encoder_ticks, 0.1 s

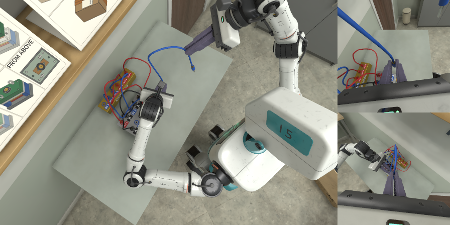R joints 136 10 -69 49 -67 100 4, 466 16 538, 36 50 -79, 81 -58 0, 5. L joints 87 46 -52 107 -88 83 4, 511 108 273, 41 -53 -74, -82 -56 -5, 13. Torso joints 325. Base. Camera 249 290 1085, 17 -14 -97, -65 -76 0
3594,2157,1261,2608,1281,3181,2092,5,3035,2572,1460,3263,1050,2994,2097,13,325,0,0,2048

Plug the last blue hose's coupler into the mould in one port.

3568,2158,1265,2644,1283,3156,2091,0,3013,2655,1501,3256,1105,3006,2031,0,325,0,0,2048
